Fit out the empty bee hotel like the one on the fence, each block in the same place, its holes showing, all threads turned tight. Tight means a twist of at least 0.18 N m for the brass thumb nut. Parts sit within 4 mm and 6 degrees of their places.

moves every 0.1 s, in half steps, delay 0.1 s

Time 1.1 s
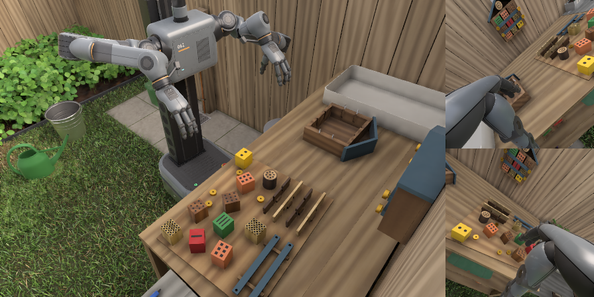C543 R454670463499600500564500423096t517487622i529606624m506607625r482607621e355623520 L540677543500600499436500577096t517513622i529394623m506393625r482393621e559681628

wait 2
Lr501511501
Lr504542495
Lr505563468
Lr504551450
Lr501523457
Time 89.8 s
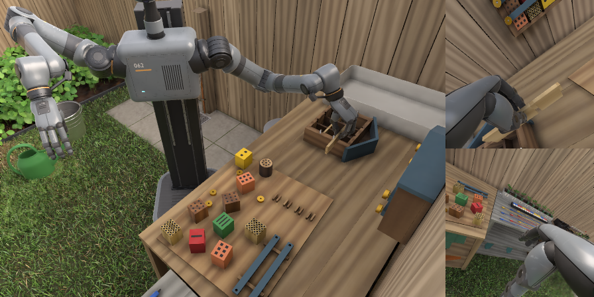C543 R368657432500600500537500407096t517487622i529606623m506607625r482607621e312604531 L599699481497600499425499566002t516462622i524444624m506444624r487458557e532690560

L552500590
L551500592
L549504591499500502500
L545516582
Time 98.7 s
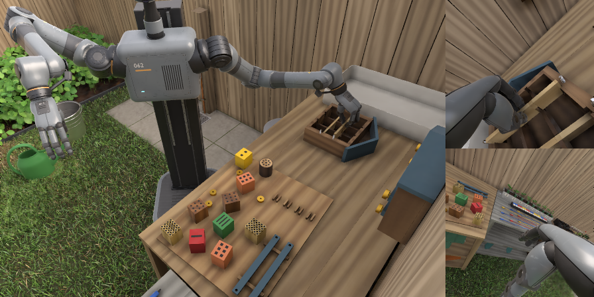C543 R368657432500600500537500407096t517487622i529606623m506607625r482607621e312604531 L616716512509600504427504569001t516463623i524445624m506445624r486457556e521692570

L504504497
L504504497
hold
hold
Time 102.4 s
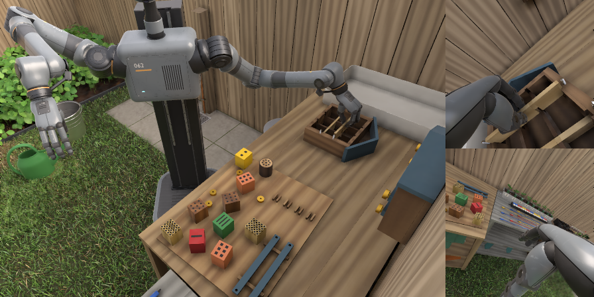C543 R368657431500600500537500407096t517487622i529606623m506607625r482607621e312604531 L616715511507600502427503568002t516463623i524445624m506445624r486457556e522692570

hold
hold
L500500500
L498504499497498501500
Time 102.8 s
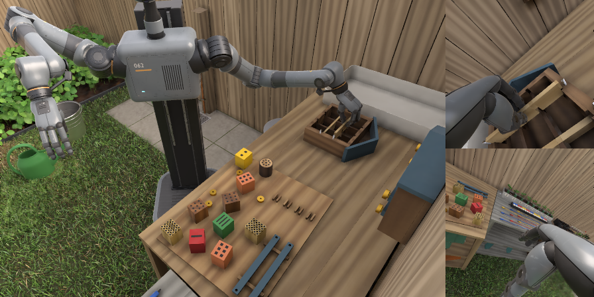C543 R368657431500600500537500407096t517487622i529606623m506607625r482607621e312604531 L616715511507600502427503568002t516463623i524445624m506445624r486457556e522692570

L498506499
L498506499
hold
L500502500
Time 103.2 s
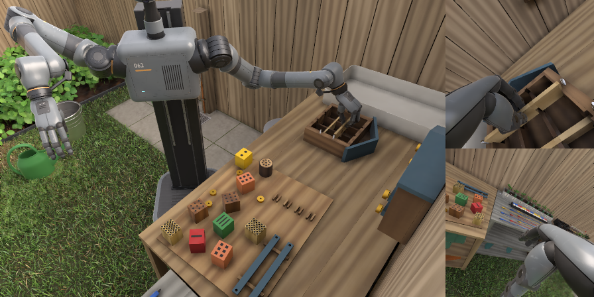C543 R368657431500600500537500407096t517487622i529606623m506607625r482607621e312604531 L616716511506600501426504568002t516463623i524445624m506445624r486457556e521693570

L501502498
L502502496
L504502497
L504502497
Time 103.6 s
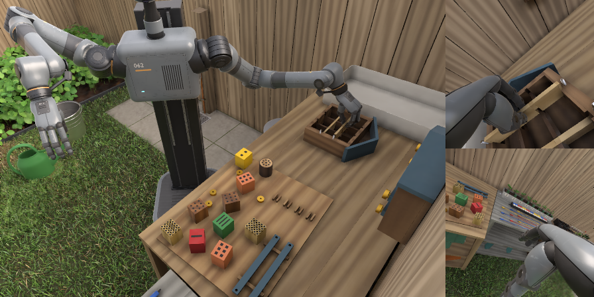C543 R368657432500600500537500407096t517487622i529606623m506607625r482607621e312604531 L616716511506600501426504568001t516463623i524445624m506445624r486457556e522693569

L502502496
hold
L500500500t507468485
L499504502
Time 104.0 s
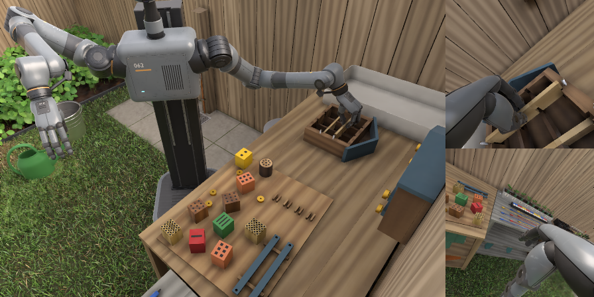C543 R368657432500600500537500407096t517487622i529606623m506607625r482607621e312604531 L616716511506600501426504568002t516463623i524445624m506445624r486457556e522693569

L498504504
L500502504
L502500505501500498500
L500502504
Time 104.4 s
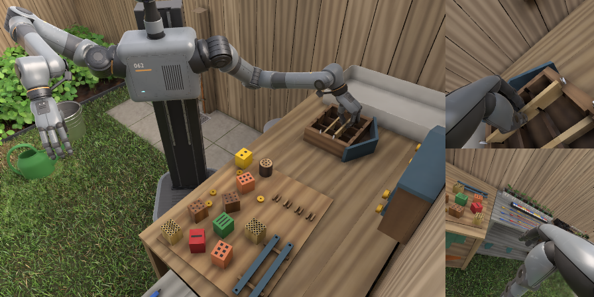C543 R368657431500600500537500407096t517487622i529606623m506607625r482607621e312604531 L616717512507600501427504568002t517464623i524445624m506445624r486457556e521693569

L499502502503500499500
L500502500
hold
L503500499
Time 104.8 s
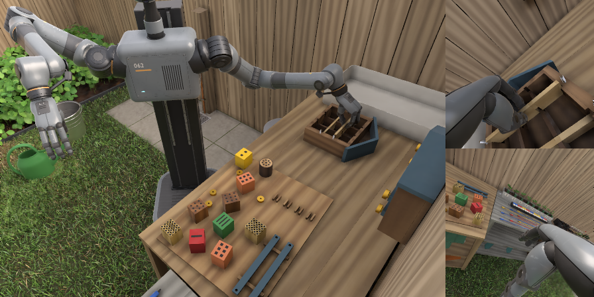C543 R368657431500600500537500407096t517487622i529606623m506607625r482607621e312604531 L616717512507600502427504568002t517464623i524445624m506445624r486457556e521693569

hold
L503500499
L503500499
L503500499501500498500
hold
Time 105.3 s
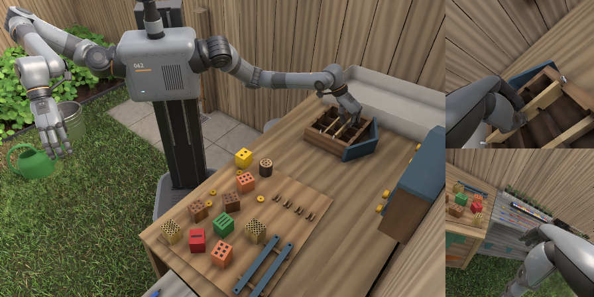C543 R368657432500600500537500407096t517487622i529606623m506607625r482607621e312604531 L616717511507600503427504568002t517464623i524446624m506446624r486457556e522693569

L500502500501500498500
L497504501
L498508499501498498500
L498510499
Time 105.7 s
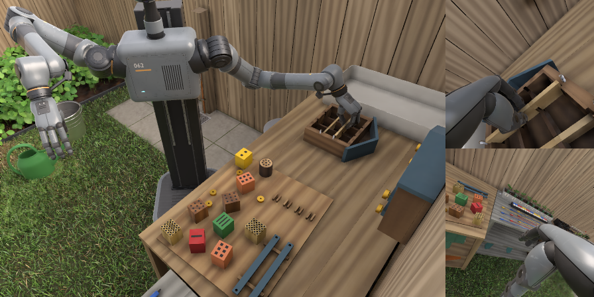C543 R368657431500600500537500407096t517487622i529606623m506607625r482607621e312604531 L616718511508600503426504568002t517464623i524446624m506446624r486457556e521693569

L498510499500500500500
L498510499
L500510500
L500510500
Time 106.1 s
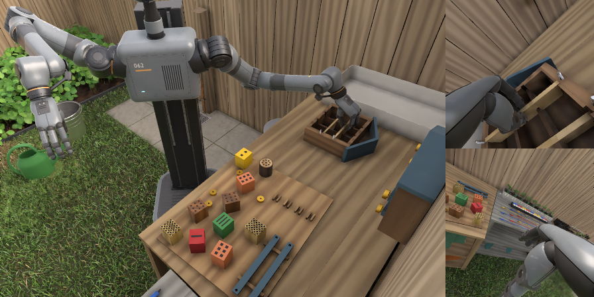C543 R368657431500600500537500407096t517487622i529606623m506607625r482607621e312604531 L616721511508600503427504568002t517464623i524446624m506446624r486457556e520694569

L501506503t506467484m500515491
L499504502
L496502500
L496502495
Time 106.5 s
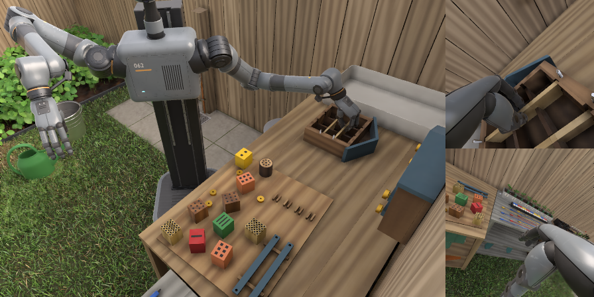C543 R368657431500600500537500407096t517487622i529606623m506607625r482607621e312604531 L616722511508600503427504568002t516464623i524445624m506445624r486457556e520694569

L500502496
hold
L503500499
L504502502
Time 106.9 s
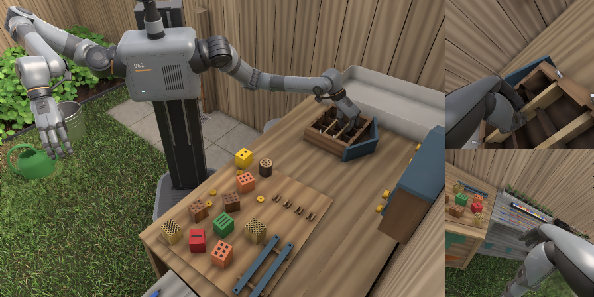C543 R368657432500600500537500407096t517487622i529606623m506607625r482607621e312604531 L616722511508600503427504568002t516464623i524446624m506446624r486457556e520694569

L501504503
L499506502
L498508499
L500508500
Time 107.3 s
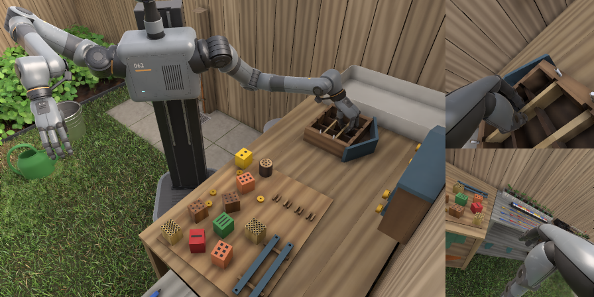C543 R368657432500600500537500407096t517487622i529606623m506607625r482607621e312604531 L616723511508600503427504568002t516464623i524446624m506446624r486457556e519695569

L500508500
L500508500
L500508500
L500508500
